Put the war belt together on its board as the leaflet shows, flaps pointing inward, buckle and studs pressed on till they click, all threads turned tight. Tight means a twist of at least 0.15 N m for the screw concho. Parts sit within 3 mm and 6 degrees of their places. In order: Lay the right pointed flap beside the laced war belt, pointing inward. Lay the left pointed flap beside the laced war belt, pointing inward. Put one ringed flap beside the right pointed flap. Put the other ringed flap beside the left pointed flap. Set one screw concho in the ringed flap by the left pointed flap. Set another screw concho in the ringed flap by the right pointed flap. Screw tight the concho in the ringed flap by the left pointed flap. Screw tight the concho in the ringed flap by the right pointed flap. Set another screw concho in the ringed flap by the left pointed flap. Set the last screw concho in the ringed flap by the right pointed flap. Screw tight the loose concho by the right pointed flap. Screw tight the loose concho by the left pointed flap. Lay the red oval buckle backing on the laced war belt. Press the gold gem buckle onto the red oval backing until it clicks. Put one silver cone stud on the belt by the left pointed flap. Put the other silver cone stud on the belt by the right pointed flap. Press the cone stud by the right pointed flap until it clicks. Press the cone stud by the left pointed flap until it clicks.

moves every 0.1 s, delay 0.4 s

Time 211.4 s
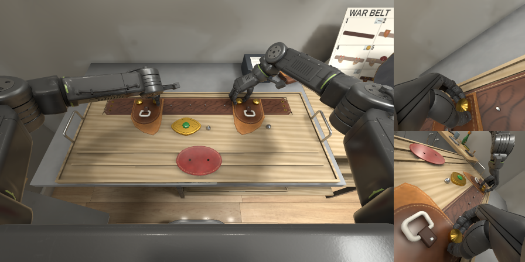C558 R539631370500600500400500491022t512521605i521556606m505557606r492534555l482533550e583570306 L457631370500600499535499406023t513479604i520444606m506443606r491466555l482467550e405564305 E500558

R500499499501531501500r500500498 L499499500500531499500i499506499r500500498l501499498
R500499498501532501500r500500498l500500498 L499499500501531499500t499486496r500500498
R500499498500532500500r500500498l500500498 L499499500501532499500r500500498l500500498
R500499499500531500500 L500499499501532499500
R500499499500531500500r500500498l500500498 L499499499500532499500r500500498l500500498
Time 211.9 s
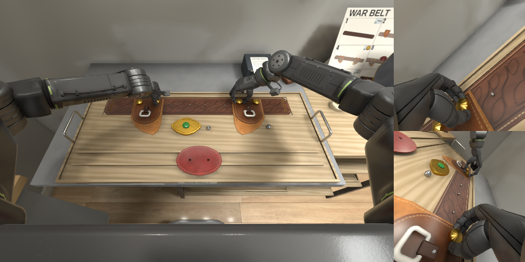C558 R539632370500600500405501532020t512523604i520556605m505556605r492534552l483533547e593567301 L457632370500600499494499400020t514476604i520445605m506444605r492466553l483467548e399563302 E500558

R500499499500531501500 L499499500500532500500
R500499498500531501500e502485501 L500499500501531500500
R500499498500531501500r499501498l500501499 L500499500501531499500r500499498l500499498
R499499498500531500500 L500499500501531499500
R499499499500532500500 L500499500501532499500
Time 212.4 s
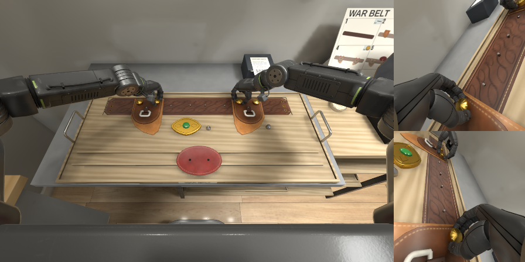C558 R539632370501600499429501570020t513523604i520556605m505556605r492534549l482533544e598562299 L457632370500600498451499413020t514476604i520445605m506444605r492466550l482467545e396560300 E500558

R499499499501532500500 L500499500501532499500t498486495r500499499l500499499
R500498499501532500500 L501498499500532499500
R500499499501532500500 L501498499500532499500
R500499499500532500500 L501499499500532499500
R500499499500532500500e485507510 L501499499500532499500
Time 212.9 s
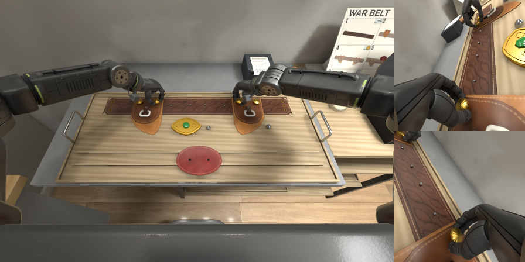C558 R539632370500600499465501594020t512523604i520557605m505556605r491535548l482534543e598560299 L456632370499600499419499442020t514476604i520445605m506444605r492465548l482465543e397563300 E500558

R500499499500532500500 L501499499500532499500
R500499499500532500500 L501499498500532499500e529504515
R500499499500531500500 L501499498500531499500
R500498499501525499500t501507498i499496499m500496499 L501498498500525500500t499493498i500502499m500504499
Rt501500500i500501500m500500501 Lt501500500i500499500m500501500
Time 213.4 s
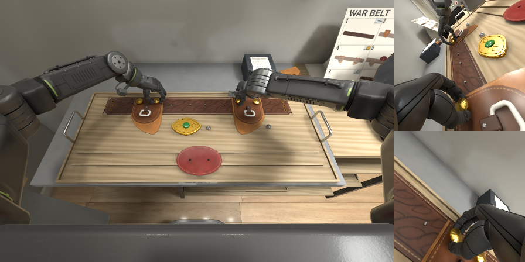C558 R539632370500600499510501600020t513523604i520557605m505556605r491535548l482534543e594564301 L456632370500600499401500483020t513477604i520445605m506444605r492464548l482465543e404568304 E500558

R500497499499502499500t500499500m500501500 L501497498502502501500t500501500m500499500
R501496499497490500500t500499500i500502500m500502500 L501496498504490500500t500501500i500498500m500498500
R501496499496478501500t500499500i500503500m500503499e510491496 L500496498505478500500t500501500i500497500m500497500e473493487
R500497499498467501500t500498500i500503500m500503500e515490492 L500497498504467499500t500502500i500497500m500497500e468491484
R500498499499459501500t500494500i500506500m500507500r500500502l500500501 L500498498502460498500t500506500i500493500m500493500r500500501l500501503
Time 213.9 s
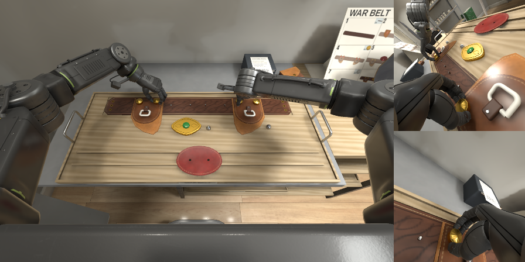C558 R539631369500600500539500592023t513521605i520557605m505556606r491535548l482534543e589566304 L456631370500600499401500513023t513479604i520444605m506443606r492464548l482465543e412569307 E500558

R501499499500455502500t500494500r500499503l500499504 L500499498501456498500r500503503
R501499499500454502500 L501499498501454498500i500495500r500502505l501502505
R501499499500454502500r500499505 L501498498501454497500r500500504l500500503e486472494
R500499499500454502500r500500504 L501498497501454496500r500500503l500500502
R501498500501454503500l500500501 L501498497500454496500l500500501e496484499
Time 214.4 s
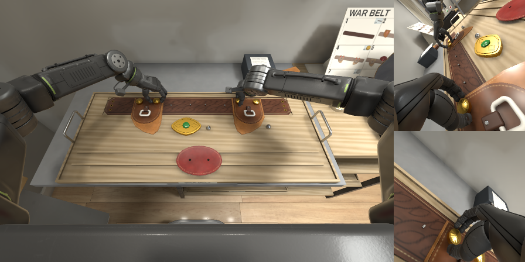C558 R539631370501600496495504600034t513516604i520563605m505563606r491534549l482534545e595562301 L456631370499600504405500469035t513484604i520438605m506436606r492465549l482466545e400565302 E500558

R501498501501454503500r500500502l500500501 L502499497500454496500r500500502l500500501
R501498501501454503500l500500501 L502499499501453497500r500500502l500500501
R500498500501453503500r500500501l501500501 L501498501502453497500l500500501
R499499499501453504500l501500501 L500497502502453497500l501501502
R498499499501453504500l501500501e472517516 L500497501502453498500e516514509
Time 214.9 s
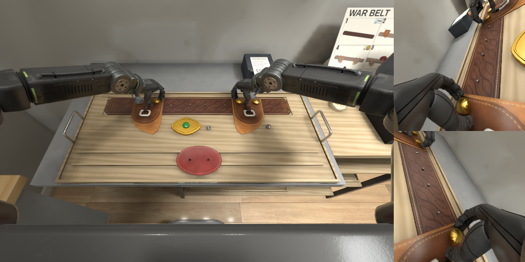C558 R539631369502600495435505576038t513514604i520565605m505565605r491534554l482533548e598560299 L456631370499600503443502418038t513486604i520436605m506435606r492466554l482466548e395557300 E500558

R498499499500453503500l500500501 L500498500501452498500
R499500498501457502500t500505500i500495500m500495500 L499500500499456499500t500495500i500505500m500506500
R499501498503463501500 L499502500496463500500
R499502497504474501500i500495500m500494500 L500502500495474500500m500506500
R499501497503485500500t500504500i500495500m500494500 L500502498496485501500t500496500i500504500m500506500
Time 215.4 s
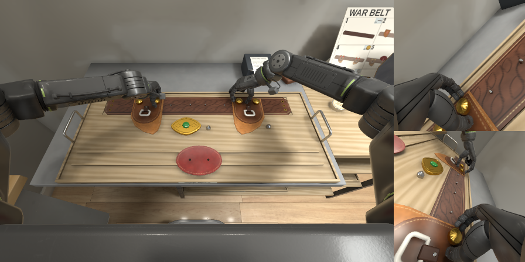C558 R539631370501600496402501521038t513514604i520565605m505565605r492534555l482533549e590568303 L457630370501600504505504400038t513486604i520436605m506435606r492466555l482467550e399563301 E500558

R500500498t500504500i500495500m500494500 Li500504500m500506500
Rt500504500i500495500m500497500 Lt499496500i500504500m500501499
Rt500504500i500495500m500500499 L500500498500499500500t499496500i500499500
Rt500502500i499499500m500497499 Lt500496500i500499500
Rt500507498i499497499m500494498r500500499l500500499 Lt500498499i500503499m499504499
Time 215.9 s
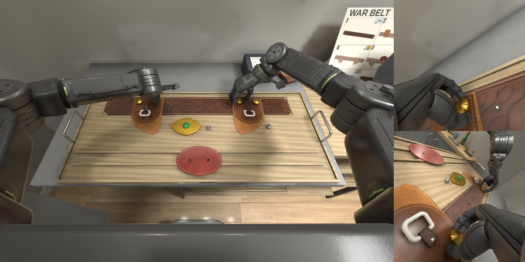C558 R539631370500600500401500485024t513521605i520557605m505557606r492534555l482533550e582570307 L456631370500600500540500408025t513480604i520442605m506442606r492466555l482467550e406566305 E500558

Rt500510497i499495498m500492498r500500497l501500498 L500499499t501494498i499507498m499507498r500500498l500500498
Ri499494498 Lt501492497i499508498m499508498
R500499498500505500500l501501498 L500499499500505500500r500500497e499497500
R501499498500515500500t500511497i499494498m499492497r500500498l501500498 L500499499500515500500t501491498i499506499m500505499l501500498e493495497
R501499498500524500500t501513496i499493498m499491497r500500498l500500498 L500499499500524500500r500500498
R501499499500529500500t501514496r500500498l500500498 L501499498500529500500r500500498l501500498
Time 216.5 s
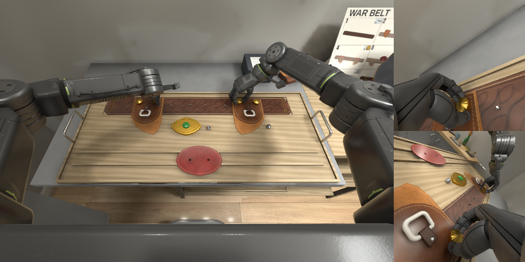C558 R539632370500600500401500485020t513523604i520555605m506556606r492534554l482533548e581570307 L456631370500600500541500409022t513477604i520443605m505443605r492466554l482467549e406566305 E500558

R501499499500531500500r500500498l500500498e524494487 L501499498500531500500r500500498l500500498
R501499499501532501500r500500498 L501499499500531499500t500489497i500507498m500506498r500500498l500500498
R501499499501532501500r500501498l500501498 L500499499500531499500t500488497i499508498r500500498l500500498e488492493
R501499499501532501500 L501499499500531499500m500507498r500499498
R501499499500531501500 L501499499501531499500i499508498m500507497l500499499
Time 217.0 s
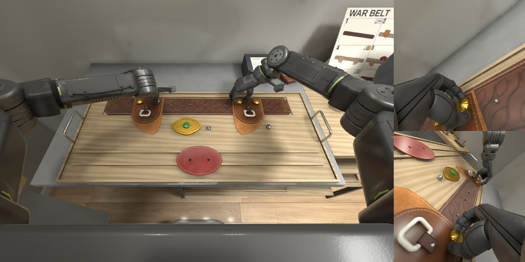C558 R539632370501600499401501510020t513523604i520555605m505556606r492533551l482533545e590569303 L456632370500600499516499401021t513477604i519443605m505444605r492467551l483467547e401564303 E500558

R501499499500531500500r500501499l500501499 L501499498500531500500l500499499
R501499499500532500500e506481499 L501499498500531500500t502487496r499499499
R501499499500532500500 L501499498500532500500
R501499498501531501500 L501499499500532499500
R501499498501531501500t499513496r500501499 L501499499501531499500
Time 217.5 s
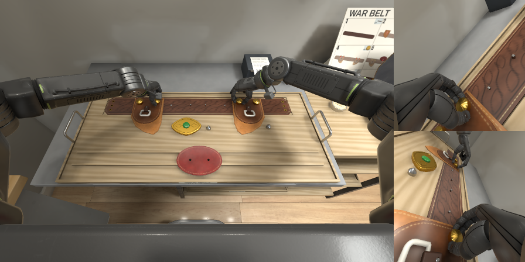C558 R539632370501600500415501552020t513523604i520555605m505556606r492534549l482534543e597564299 L457632370500600499472499404021t512477604i519444605m505444605r492466549l482467544e397561300 E500558

R501499498500531501500 L501499499501531500500
R501499499500532500500 L501499499501531500500
R501499499500532500500 L502498499501532499500
R501499499501532500500 L502498498500532499500
R502499499501532500500e491507506 L501498498500532499500t500487496m500505498r500499499l500499499
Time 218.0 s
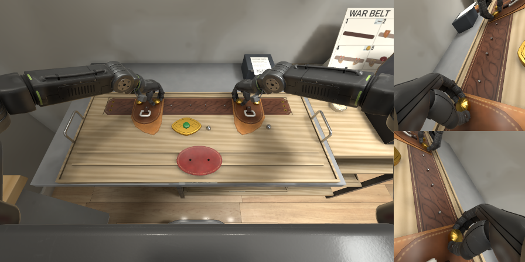C558 R539632370500600499445501584019t513523604i520555605m505556606r492535547l482535543e599559299 L457632370500600499433499426020t513477604i520444605m505445605r491465548l482466544e397560300 E500558

R502499499501532500500t500511497i499494498m500492497 L502499498501532499500
R502499499500532500500t500512497 L502498499501532499500
R501499499500532500500t499511497m500493497 L502499499501532500500
R501499499500531500500t499510498i499495499m500494498 L501499498500532500500e530504516
R501499498500531500500t499509498i499496499 L501499498500531500500
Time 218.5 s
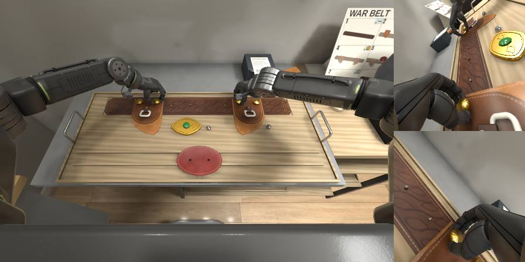C558 R539632369500600499487501599020t513523604i520555605m505556606r492536547l482535543e596562300 L457632370500600499408500462020t513477604i520444605m505445605r491465547l482466543e401567301 E500558

R501499498500525500500t499505499i499498500m500497499 L501498498500525500500t500493498i499504499m500503499
R501498498t501500500i500500499m499500500 Lt501500500i500500501m500501500
R501497499499502499500t500499500i500501500m500501500 L501497498502502501500t500501500i500499500m500499500
R501496499498490500500t500499500i500502500m500501500e502495500 L501496498505490501500t500501500i500498500m500498500
R500496499497478500500t500498500i500502500m500502500e509491496 L500496498505478500500t499501500i500497500m500497500
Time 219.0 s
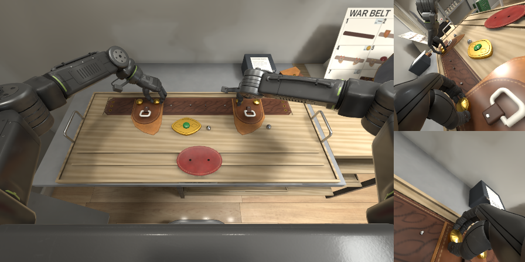C558 R539632370499600499531501595020t513522604i521555605m506556606r492536547l482535543e590565303 L456632370501600499400501505020t513477604i520444605m505445605r492464547l482465543e411569307 E500558

R500497499498467501500t500498500i500503500m500503500e515490492 L500496498504467499500t500502500i500497500m500497500
R500498499499459501500t500493500i500507500m500508500r500500502l500499503 L500498498502460498500t500506500i500494500m500493500r500500502l500500502
R501499499500455502500t499494500r500499503 L500498499501456498500r500501503l500501503
R501499499500454502500i499505500m500504499r500498506l500498505 L501499499501454498500r500501506l500502505e479480489
R500499499500453502500l500500503 L501499498501454497500m501498500r500501505
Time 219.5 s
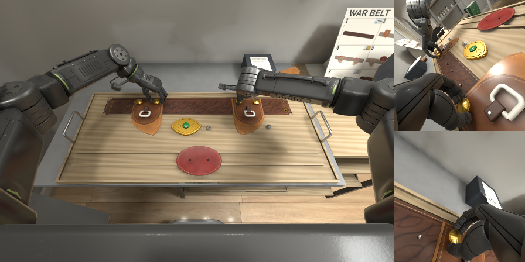C558 R539631370500600497525503597025t514520605i521557605m506558606r492536547l482535543e592563303 L456631370500600503400500499026t512480604i520441605m505442605r492464547l482465543e405568304 E500558

R500499499500453502500r500500503 L501498497500454496500l500500502
R501498500501454503500r500500503l501499503 L501498497500454496500r500500502l501500501
R501498501501454503500 L502498498500454496500r500500502l501500501
R500498501501454503500t500501500l500500501 L502498499501454497500
R499498500501454503500l500500501 L501498500502453497500l500500501e506513503
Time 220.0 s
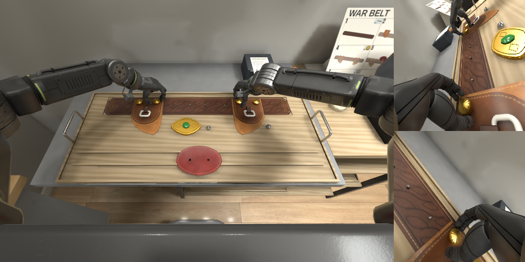C558 R539631369501600495463505593038t513514605i520564605m506564605r492534553l482534547e597560299 L456631371498600504420501440038t513486604i520436605m505436605r492466553l482467548e396560300 E500558

R499498499501453504500 L500498501502452498500l500500501
R499499499501453504500 L500498501502452498500
R499499499500453503500e464513519 L500498500501453498500
R499500498501457502500t500505500i500496500m500496500 L499500500499457499500t500495500i500505500m500504500
R498501498503463501500 L500502500496463500500e527506516
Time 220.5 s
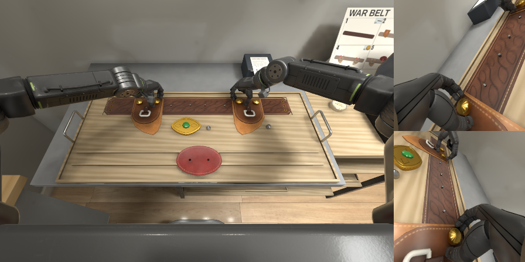C558 R539630370502600496411503546038t513514605i520565605m506564605r492534555l482533550e594565301 L456630370500600503479503402038t513486604i520436605m506436605r492466555l482467549e396561300 E500558

R499502497504474501500t500505500i500496500m500496500 L500502499495473500500i500505500m500504500e524500515
R500501498503485500500t500505500i500496500m500496500 Lt500496500i500505500m500504500e516494511
R500500498i500496500m500496500 L500500498i500505500m500504500
Rt500505499i500496500m500496500 Lt500497500i500505500m500504500
R499499498500505500500t500505500i500496500m500498500 L499500499500504500500t500496500m500504500
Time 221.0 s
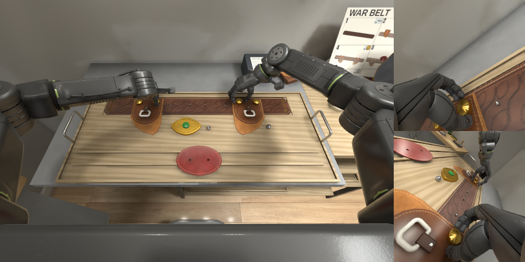C558 R539631370500600498400500494030t513518605i520561605m506561605r492534555l482533550e583569307 L457631370501600502532502405031t513482604i520440605m506439605r492466555l482467550e405565305 E500558

R500499498500515500500t500502500i500499500m499500500 L500500499500514500500i500500499m500499500
R500499498500524500500t500506498i500498499m500498499r500500499l500500499 L500500499500523500500i500503499m500501499
R500499498500529500500t501512497i499496499m500495499r500500497l500500498 L499500499500529500500t500492498i499505499m499503499r500500499l500500499
R500499499500530500500t502514496i499494499m500494498l501500498e523493487 L499499499500531500500t501487496i499508498m499507498r500500497l500500498
R500499499500531500500t503514496i499494498l501500498 L499499499500532500500t500486496l501500498
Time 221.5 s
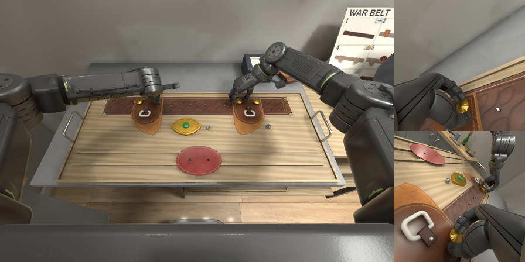C558 R539631370500600500401500488023t513522605i520557605m506557605r492534555l482533550e583569306 L457631370501600500538500407023t513479605i520445606m506443605r492466555l482467550e405563305 E500558

R499499499500531501500t503514496i499492498m499493498r500500498l501500498 L499499499500532500500t500486496i499508498m500507498l501500498
R499499498501531501500t503514496r500500498 L498499499501532499500t499486496r500500498l501499498
R499499498501531500500r500500498l500500498 L498499499501531499500r500500498l500500498
R499499498500531500500m500494498r500500498l500500498 L499499499500531499500m500506498r500500498l500500498
R499499499500532500500e506481499 L499499499500532499500
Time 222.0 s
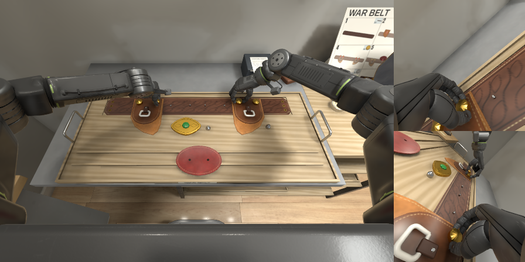C558 R539632370501600499404501528020t512524604i520557605m505556605r492534553l483533548e593567301 L457631370500600499498499400020t514477604i520447605m505444605r492466553l482467548e399562302 E500558

R499499499500532501500r500500498l500500498 L499499500500532500500t499486496r500500498l500500498
R499499498500531501500 L499499500501532500500
R499499498500531501500 L499499500501531500500
R499499499500531500500t503515496r499501499l500501499 L499499500501531499500t498486496r500499498l500499499
R499499499500532500500 L499499500500531499500
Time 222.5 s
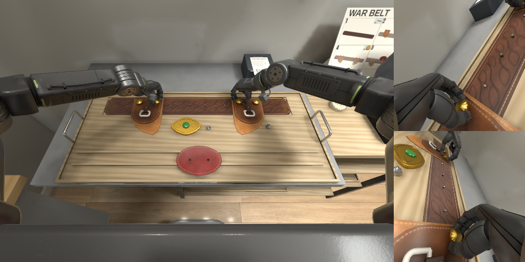C558 R539632370501600499426501567019t512524604i520557605m505555605r492534550l482533545e597560299 L457631370500600499455499411019t514477604i520447605m505444605r492466550l482467545e396559300 E500558

R499499499501532500500 L499499500500532499500
R500499500501532500500 L500499500500532499500
R500499500501532500500t503514496i499491498r500501499l500501499e491506506 L500499500501532498500
R500499499500532500500 L500499499501532498500
R500499499500532500500 L500499499500532499500r499499499l500499500e523510513
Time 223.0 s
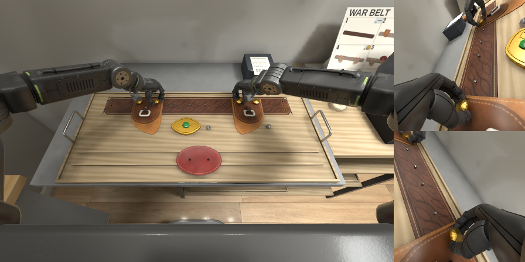C558 R539631370500600499461501592019t513524604i520557605m505556605r491534548l482534544e598560299 L456631370499600499421499438019t513477604i520447605m505445605r492465548l482466543e397562301 E500558

R500499499500532500500 L501499499500532499500
R500499499500532500500 L501499499500532500500
R500499499500531500500 L501499499500532499500e534503517
R500499499500526499500 L501499499500527499500
R500499499500517499500
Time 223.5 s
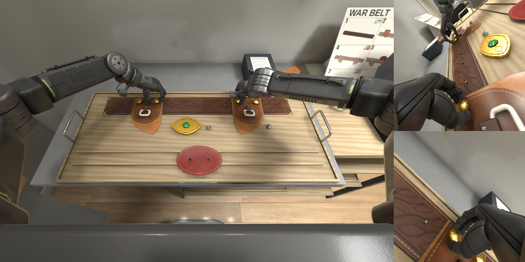C558 R539631370500600499505501600019t513524604i521557605m505555605r492535547l482535543e594562302 L456631370500600499402500479019t513477604i520447605m505444605r491464547l482465543e404567304 E500558

hold
hold
hold
hold
R500499499500499500500t501511497i498493498m500496499r500501500 L501498499t498489497i499505498m500505498
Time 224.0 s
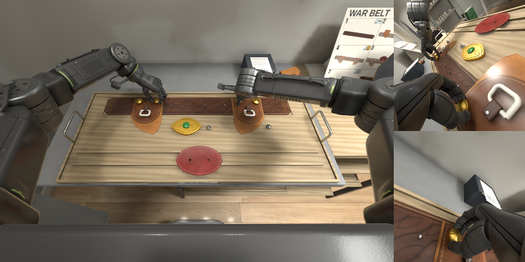C558 R539632370500600500540500592019t513524604i521557605m505555605r492535547l482535543e588565305 L456632370501600499401501514019t513477604i520447605m505445605r491464547l482465543e413568308 E500558

R500498499500496500500t500504499i499498499m500499499r500501500 L501498499501498500500t499496499i500502499m500502499
R500497500499490500500t500499500i500501500m500501500r500499500 L501497500503491500500t500501500i500499500m500499500
R500496500497482501500t500499500i501501500m500501500r500499500 L501496500505482500500t500501500i500499500m500499500
R500496500497472501500t500498500i500501500m500502500 L501496500505471500500t500501500i500498500m500498500
R500497499498463501500t500498500i500502500m500502500e517491490 L500497499503463499500t500502500i500498500m500497500e467490482
R500498499500457502500t500493500i500505500m500506500r500500501l500500501 L500498498502457498500t500505500i499493500m500494500r500501501l500500501
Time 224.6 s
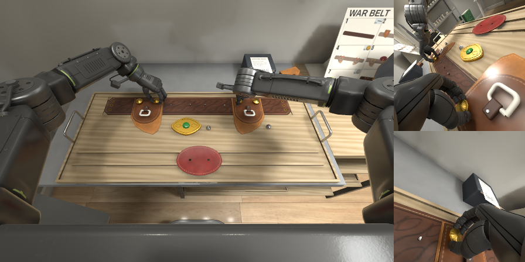C558 R539631370500600499539501592021t513524605i520558605m505556605r492536547l482535543e589564304 L456631370500600499401501514021t513478604i520447605m505444605r491464547l482465543e412568308 E500558

R500499499500455502500t500492500i500507500m500508500r500499503l500499503 L500498498501455497500t500507500i499490500m500494500l500500502
R501499499500454502500i499504500l500499505 L500499498501454497500t499505500i500492500m500495500r500501505l501502504e483474492
R501499499500454502500i499501500m501502500r500499506l500500503 L501498498500454497500t499502500i500497500r500501504l501503504
R502498500501455503500l500500501 L502499497500455496500l501501504e497478501
R502498500501456503500l500500501 L502498497500456496500r501501503l500500503
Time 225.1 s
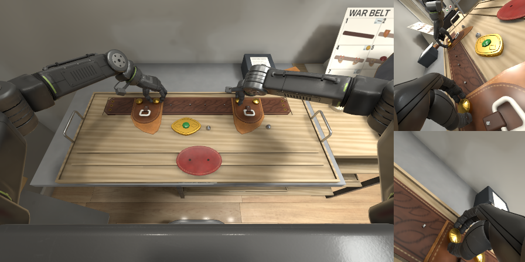C558 R539631370501600496495504600030t513519605i521562606m505561605r492535548l482535543e595561301 L456631371499600504405500469031t513483605i520441605m505439605r491465547l481465543e399563301 E500558

R501498501501456503500r500500502 L502498498501456496500
R500498500501455502500 L501498500501454497500r500500502
R499499500501453503500r500500501l500500501e482520509 L500498501502453497500r500500502
R499499499501453503500t499500500l501499503 L500498501502452498500
R499499499500453503500 L500498501502452498500
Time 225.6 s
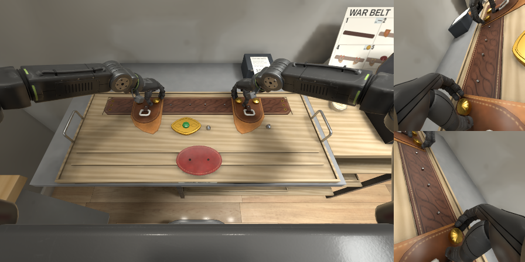C558 R539630370501600495436504577038t513514605i520565606m506565605r492534554l481534547e597560299 L456630370499600503442502418039t512486605i520435605m505436605r492466553l482467549e396556300 E500558

R499499498500454503500t499502500i500497500m500498500 L500499500501453498500t500497500i500502500m500502500e523511514
R498500498502459502500t500505500i500495500m500495500 L500500500498459499500t500495500i500505500m500504500
R499501497504467501500i500495500 L499502500495467500500t500495500i500505500m500504500
R499502497503478500500t500505500i500494500m500495500 L500502499495478500500t500495500i500505500m500504500
Rt500504500i500494500m500495500 Lt500495500i500505500m500504500
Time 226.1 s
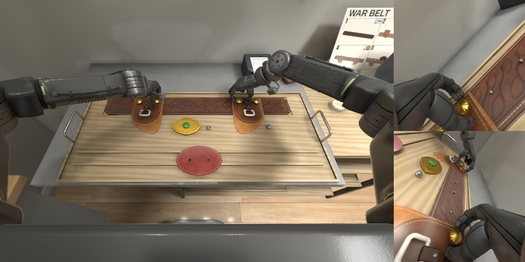C558 R539631370501600496402502522038t513514605i520565606m506565605r492534555l482533550e588568304 L457631371501600504504504400038t512486605i520436605m505436605r492467555l482467550e400563302 E500558

Rt500504500i500494500m500495500 L500500498t500496500i500505500m500504500
R500500498501500500500t500505500i500494500m499500500 L500500498499500501500t500495500i500505500m500504500
R500500499501509500500t500501500i500498500m500499500 L500500499500509501500t500501500i500501500m500505500e497496499
R501500499500519500500t500506499i499497499m500497499l500500499 L500500499500519500500t500495499i500503499m500502500
R500499498500526500500t501511497i499494498m500494498r500500498l500500498e523496489 L500500498500526500500t501489497i499506498m500503498r500499498l501500499
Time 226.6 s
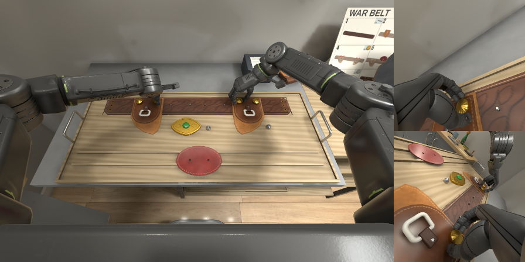C558 R539631370500600499401500485024t513521605i520556606m506558605r492534555l482533550e581570307 L457631371501600500540500408025t512479605i520443606m505442605r492467555l482467550e406564306 E500558

R501499499500530500500t501515495i499492497m499492497 L500499498500530500500t501485496i499508498m500504498r500500497l501500498
R500499499500531500500r500500497l501500498 L500499499500531500500t501485496i499508498m500506498
R500499499500532501500t502514496i499491497m500491497l501500498 L500499499500531499500t501488497i499507498m500505498r500500498l500500498
R501498499501532501500r500500498 L500499499500531499500t501490497m500504498r500500498l500500498
R501498499501532501500r500500498l500500498e516486492 L500499499501531499500r500500498e490491495
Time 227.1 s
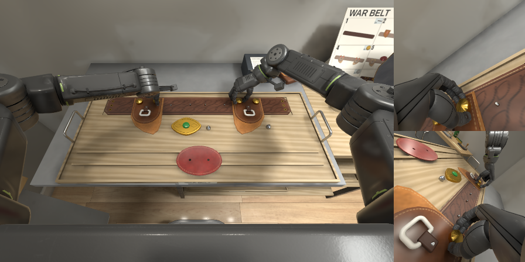C558 R539632370501600500400501505020t512523604i520554606m505557605r492534554l482533549e588569304 L457631371500600499521499402022t513478605i520444605m505443605r492466554l482467549e403562304 E500558

R501498499501531500500r500500498l500500498 L500499499501531499500i499506498m500503499r500500498l500500498
R501499499500531500500 L500499499500532500500t500490498r500500498
R501499499500531500500r500500498l500501498 L500499499500531500500
R501499499500531501500 L500499499500531500500t500488497i499508498m500504499r500499498l500499498
R501499498500532501500 L500499499501531500500t501487496m500505498
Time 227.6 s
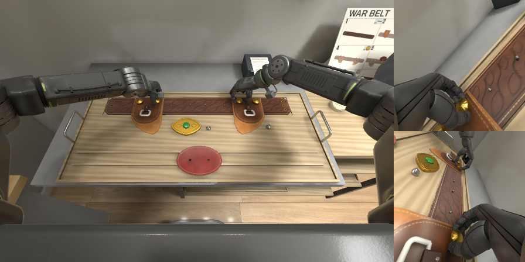C558 R539632370501600500412501548019t513523604i521554605m506556605r492533551l482533546e596564299 L457632371500600499477499403021t513478604i520444605m505444604r492467551l482467546e398559301 E500558

R501499498500532500500r500501499l500501499 L500499499501531500500t501486496i499509498m500506498
R501499498501532500500 L500499499501531500500r499499499l500499499
R501499498501531500500 L501499499500532499500
R501498499501532500500 L501499499500532499500
R502498499501532500500t503513496i497491497r499501499l500501499e492508505 L501498499500532499500
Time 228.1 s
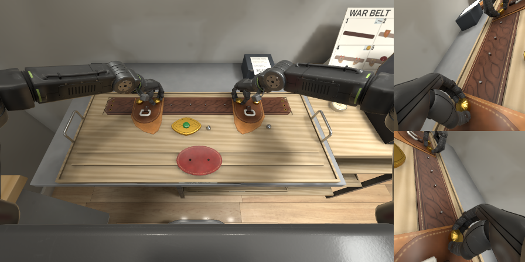C558 R539632370500600499441501581019t513524604i521554605m506557605r492533549l482534544e598558299 L457632370500600499437499422021t513477604i520444605m505444604r492466548l482466543e397557301 E500558

R502499499501532499500 L501498498501532499500
R502499499500532499500 L501499498501532499500
R501499498500532499500 L501499498500532499500
R502499498500532499500e483506511 L501499498500532500500t499486496m500504499r500499499
R501499498500532499500 L501499498500532500500
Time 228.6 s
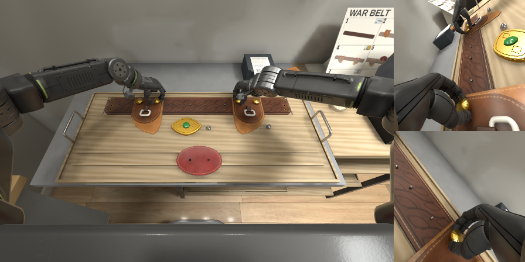C558 R539632370499600499482500598019t513524604i521555605m506557605r492535548l482535543e596561300 L456632371500600499410499457021t514477604i520444605m505444604r491465547l482465543e400565302 E500558

R502499498500531499500t500511497i499491498m499493498r500501500 L501498498500531500500t499489497i499507498m500503499
R501498498500522499500t499504499i500497499m500497499 L502498498500522500500t500496499i500503499m500502499
R501498498500510500500t499500500i500501500m500501500r500499500 L501498498500511501500t500501500i500499500m500500499r500501501
R501497498498497500500t500499500m500501500r500499500 L501497498502497501500t500501500i500499500m500499500e496495499
R501496498497486500500t500499500i499502500m500502500 L501496497505486501500t500502500i500498500m500498500
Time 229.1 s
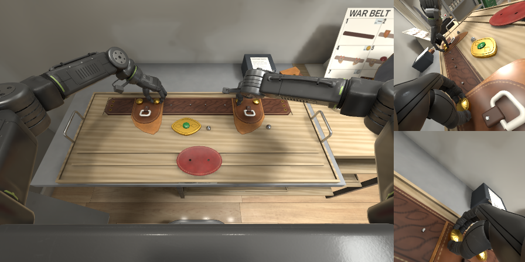C558 R539632370500600500526500596019t515524604i520555605m506556605r491535547l482536543e590564304 L456632371501600500400501500021t514477604i520444606m505444605r491464547l482465543e410569307 E500558

R501496499497473500500t500498500i499502500m500502500e512491494 L501496497505473500500t500502500i500498500m500497500
R501497499498463501500t499495500i500505500m500505500r500500501l500500501e516491491 L500497497503464499500t500505500i500494500m500494500l500500501
R501498499499457501500t499492500i500508500m500506500r500498502l500499503 L500498497501457498500t499507500i500493500m500494501r500501503l500501503
R501499499500455502500t498494500i500506500r500499505l501498504 L500499498500455497500t499505500i500495500
R501499499500454502500i500503500l500499503 L501499498501454497500r500501506l501502504
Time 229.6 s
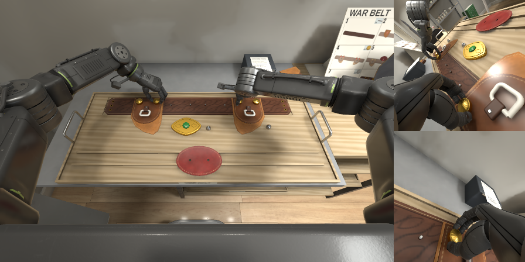C558 R538631370500600498530502595024t515522604i520558606m506559606r491535547l482536543e591563303 L456631371500600503400500504026t514480605i520442606m505443604r492465548l482465543e407567305 E500558

R500499499500453502500r500500503l501499504 L501499498501454497500m500499500l500500503
R501498500501453502500r500500502 L501499497500454497500m500499500
R501498501501454503500r500500502l501499502 L502498497500454496500r500500502l500500501
R501498501501454503500r500500502l500500501 L502498498501454496500l500500501
R500498501501454503500l500500501 L502498499501454497500l501501502
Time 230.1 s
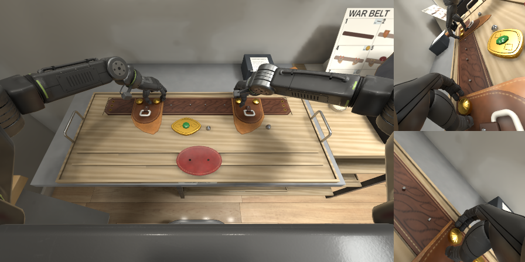C558 R539631370501600495471505596038t513515605i520565606m506565606r492533552l482534547e597560300 L456631371498600504416501446038t513486605i520435606m505436605r492467552l482467547e397560300 E500558

R499498500501454503500r500500501 L501498501502453497500
R498498499501453504500e477519513 L500498501502453498500
R499498499501453504500 L500498501502452498500e518514511
R499498499501454503500t500502500i500497500m500497500 L499499500501453498500t500497500i500503500m500502500
R499500498502459502500t500505500i500494500m500494500 L500500500498459499500t500495500i500506500m500505500
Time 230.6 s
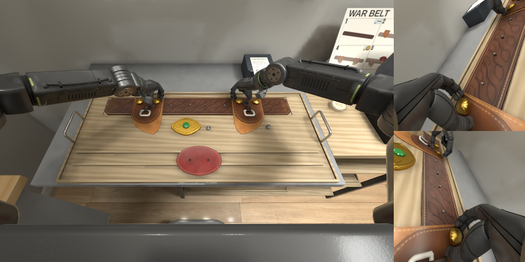C558 R539631370502600496415504553038t513514604i520565606m506565606r492533555l482533550e595564300 L457631370500600503471503404039t513487605i520435606m505436605r492467555l482467550e396560300 E500558

R499502497503467501500i500494500 L499502500495467500500t500495500m500505500
R499502497503478500500t500504500i500493500m500494500 L500502499495478500500t500495500i500506500m500505500
Rt500504500i500493500m500494500 Lt500496500i500506500m500505500
Rt500504500i500493500m500494500 L500500498t500496500i500506500m500505500
Rt500504500i500493499m500499499 Lt500495500i500506500m500503500
